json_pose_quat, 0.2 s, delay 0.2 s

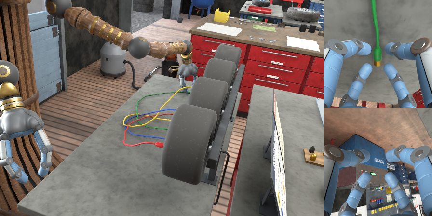R 571 -561 253, 53 -33 -78, 85 16 51, 47, tips 0 -33 179, 33 0 179, 0 33 179, -33 0 179. L 712 698 36, 21 8 -98, -89 42 -16, 41, tips 0 31 178, 30 0 178, 0 -30 178, -30 0 179. Base. Camera 1064 -1056 829, -25 84 -47, 94 34 10
{"right": {"position": [0.571, -0.561, 0.253], "rotation": [0.324, 0.646, 0.688, 0.065], "gripper": 0.047, "thumb": [0.000, -0.033, 0.179], "index": [0.033, 0.000, 0.179], "middle": [0.000, 0.033, 0.179], "ring": [-0.033, 0.000, 0.179]}, "left": {"position": [0.712, 0.698, 0.036], "rotation": [0.108, -0.537, 0.836, -0.024], "gripper": 0.041, "thumb": [0.000, 0.031, 0.178], "index": [0.030, 0.000, 0.178], "middle": [0.000, -0.030, 0.178], "ring": [-0.030, 0.000, 0.179]}, "base": [0.000, 0.000, 0.000]}

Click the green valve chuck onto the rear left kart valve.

{"right": {"position": [0.570, -0.562, 0.253], "ring": [-0.034, -0.001, 0.179]}, "left": {"position": [0.715, 0.698, 0.013], "rotation": [0.108, -0.537, 0.836, -0.026], "gripper": 0.042, "index": [0.029, 0.000, 0.178], "ring": [-0.029, 0.000, 0.179]}}
